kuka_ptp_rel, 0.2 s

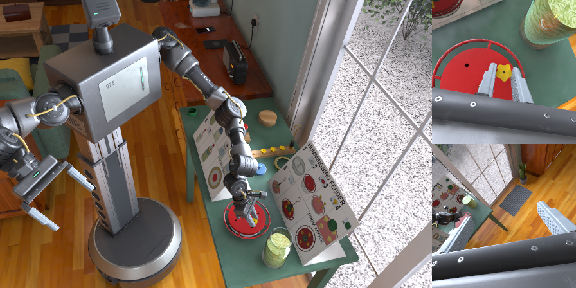R joints 40 104 3 137 -65 9 -41, 420 -441 591, 78 17 -60, 15 -98 -9, 110. L joints 61 7 -80 55 -53 -48 -50, 676 97 88, 47 10 -88, 21 -98 0, 26. Torso joints 933. Camera 941 -637 1324, -37 57 -73, 80 59 6

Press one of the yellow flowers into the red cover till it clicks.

R: PTP_REL {A1 0.23, A2 -0.13, A3 -0.21, A4 -0.10, A5 -0.12, A6 0.01, A7 -0.16}
L: PTP_REL {A1 -0.47, A2 -0.81, A3 -0.90, A4 -1.73, A5 1.72, A6 0.61, A7 -1.26}
L: GRIP(16.2)
